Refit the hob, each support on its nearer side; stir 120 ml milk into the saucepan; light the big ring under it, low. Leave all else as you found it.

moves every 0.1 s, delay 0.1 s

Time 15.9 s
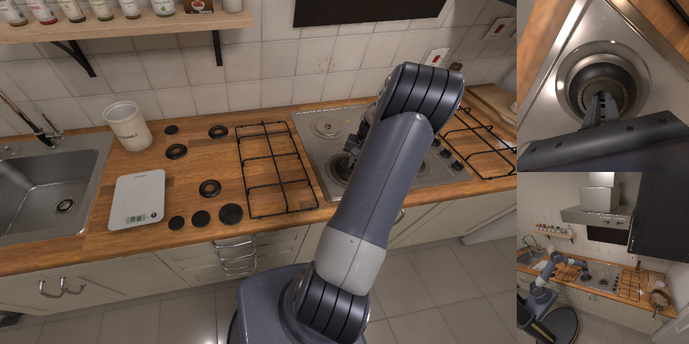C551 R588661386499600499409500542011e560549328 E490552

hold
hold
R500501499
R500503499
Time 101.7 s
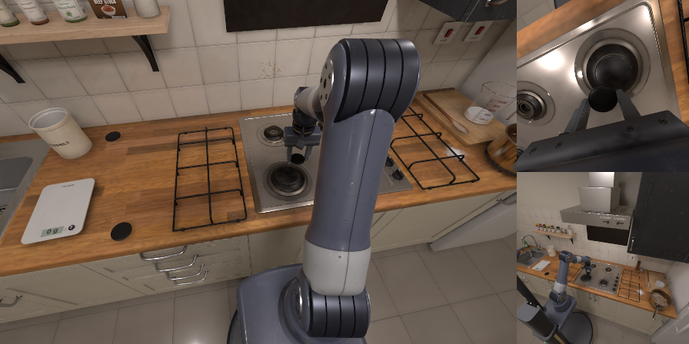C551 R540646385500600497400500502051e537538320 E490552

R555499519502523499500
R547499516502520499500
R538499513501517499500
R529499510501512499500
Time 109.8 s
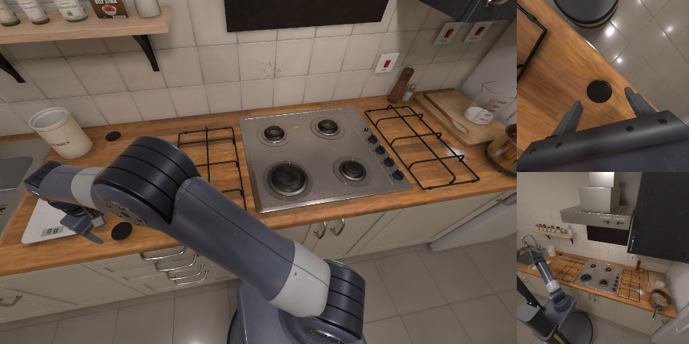C551 R394651321500600501466501406080e466557294 E490552

hold
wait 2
R502499501
hold
hold
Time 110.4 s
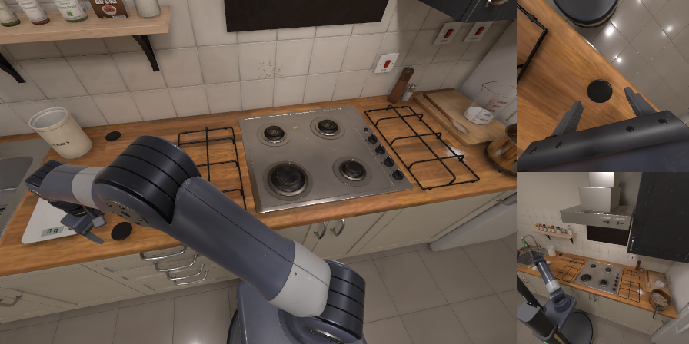C551 R395651321500600501465500406080e466557294 E490552

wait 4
R500508503
R499516506
R498519507
R498517506
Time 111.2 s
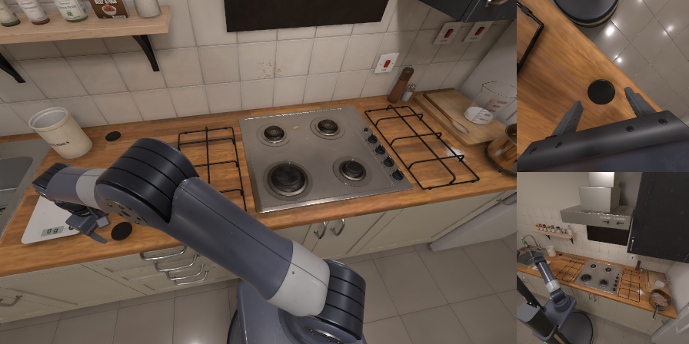C551 R394657323500600501465500406080e464561296 E490552

R500516504
R500514501
R501512500
R501510500
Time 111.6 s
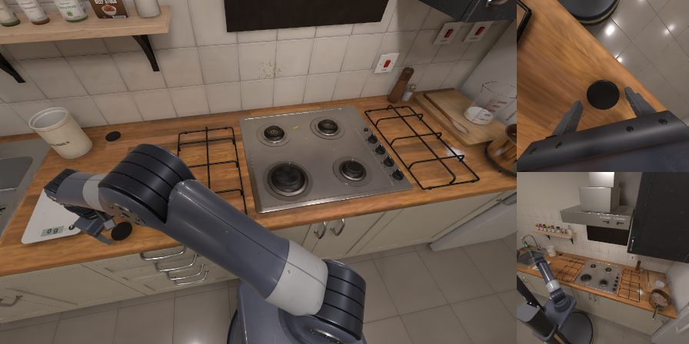C551 R393664324500600501466500406080e462564298 E490552

R501506500
R501502499
R501500499
hold
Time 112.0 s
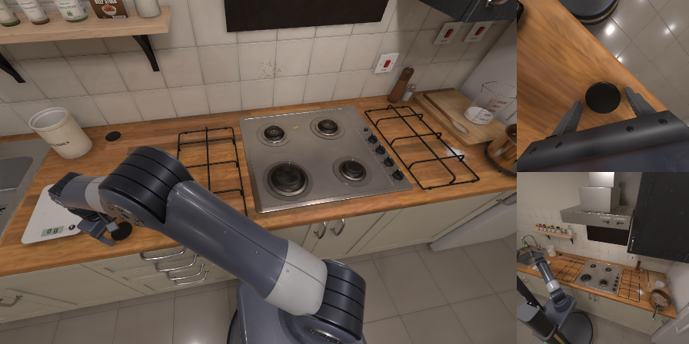C551 R393666324500600501465500406080e462565298 E490552

R501499500500500500471
hold
hold
hold
hold
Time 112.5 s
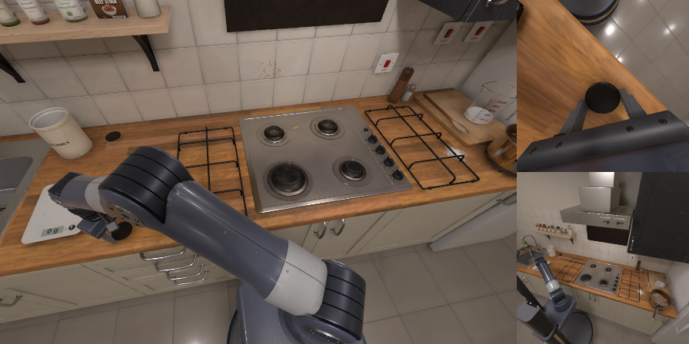C551 R393666324500600501465500406061e461565298 E490552

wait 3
R501488499
R504478502
R514475515500504500500
R527478530500509500500
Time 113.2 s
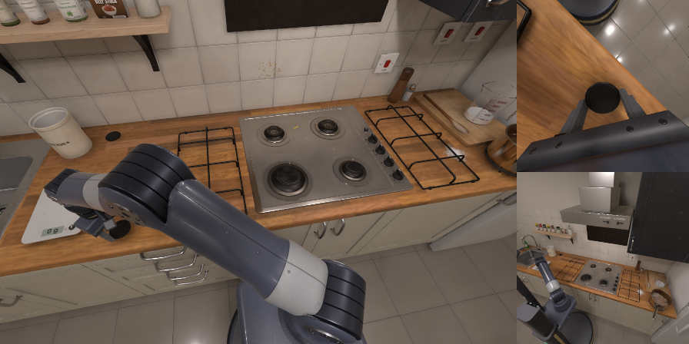C551 R394660325500600501465501406061e465561298 E490552

R535480540500512500500
R539483544500513500500
R541485546500514500500
R541487545500513500500
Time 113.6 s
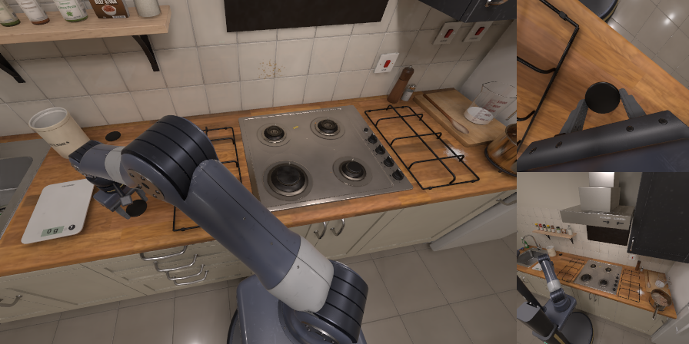C551 R410652343500600500448500414061e475554306 E490552

R541489545500513500500
R541491545500513499500
R541493544501513499500
R542495545501514500500
